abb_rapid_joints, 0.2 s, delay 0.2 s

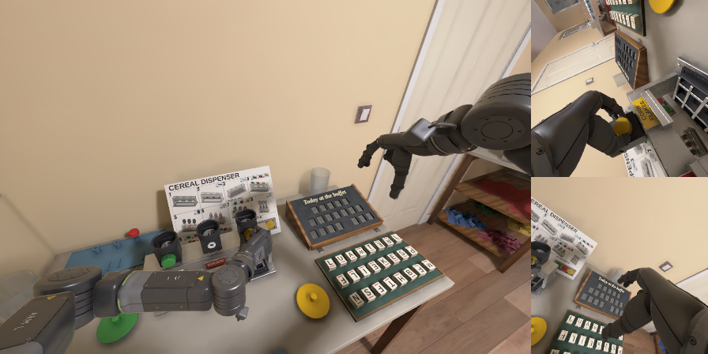R joints 92 52 -59 110 -106 82 -146, 486 -196 441, 17 5 -98, 92 36 18, 89, tips 15 -6 125, 24 98 126, 6 99 126, -10 40 66, -22 39 59. L joints 53 39 -84 121 -19 -72 7, 493 110 191, 83 46 -31, -49 87 0, 26, tips 15 -23 124, 23 -64 125, 6 -66 124, -10 -43 56, -22 -42 51. Torso joints 344. Base. Head 8 32. Camera 79 8 677, 84 11 -53, 13 -99 0
T_ROB_R: MoveAbsJ [92.0,52.4,-58.8,109.9,-105.9,82.0,-146.3], vmax, fine, tool0;
T_ROB_R: g_MoveTo 89.3;
T_ROB_R: Set_thumb [15.1,-5.7,124.6];
T_ROB_R: Set_index [23.9,98.2,126.0];
T_ROB_R: Set_middle [5.9,99.0,125.6];
T_ROB_R: Set_ring [-9.8,40.3,66.1];
T_ROB_R: Set_little [-21.6,38.8,59.1];
T_ROB_L: MoveAbsJ [52.5,38.5,-84.2,121.0,-19.4,-72.2,7.2], vmax, fine, tool0;
T_ROB_L: g_MoveTo 26.3;
T_ROB_L: Set_thumb [14.7,-23.5,123.6];
T_ROB_L: Set_index [23.4,-64.0,124.9];
T_ROB_L: Set_middle [6.2,-65.5,124.2];
T_ROB_L: Set_ring [-9.8,-42.8,55.5];
T_ROB_L: Set_little [-22.0,-41.7,50.9];
Set_torso [343.6];
Set_base [0.0,0.0,0.0];
Set_head [7.6,31.8];

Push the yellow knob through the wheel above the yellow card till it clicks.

T_ROB_R: MoveAbsJ [92.0,52.2,-58.8,109.8,-105.9,82.0,-146.3], vmax, fine, tool0;
T_ROB_R: Set_thumb [15.2,-5.6,124.6];
T_ROB_R: Set_index [23.9,99.1,125.9];
T_ROB_R: Set_middle [5.8,99.6,125.6];
T_ROB_R: Set_ring [-9.9,40.5,66.0];
T_ROB_R: Set_little [-21.4,38.8,59.1];
T_ROB_L: MoveAbsJ [51.4,38.3,-84.7,120.4,-23.0,-72.8,7.4], vmax, fine, tool0;
T_ROB_L: g_MoveTo 10.9;
T_ROB_L: Set_thumb [19.8,-64.7,106.6];
T_ROB_L: Set_index [20.4,-44.0,117.9];
T_ROB_L: Set_middle [5.2,-47.5,117.2];
T_ROB_L: Set_ring [-9.9,-42.6,55.7];
T_ROB_L: Set_little [-21.7,-41.7,50.9];
Set_base [0.5,0.1,0.0];
